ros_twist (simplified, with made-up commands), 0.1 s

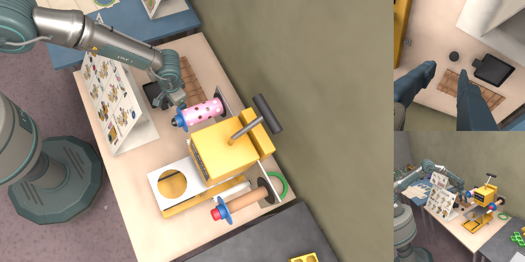R 647 -308 877, 8 0 -100, 1 100 0, 49. Base. Camera 394 -692 1763, 27 26 -93, 80 -59 7

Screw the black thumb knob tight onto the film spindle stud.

twist: {linear: {x: -0.020, y: -0.007, z: -0.101}, angular: {x: 0.08, y: 0.16, z: 0.01}}
gripper: {position: 0.049}
cmd_vel: {linear: {x: 0.000, y: 0.000}, angular: {z: 0.00}}
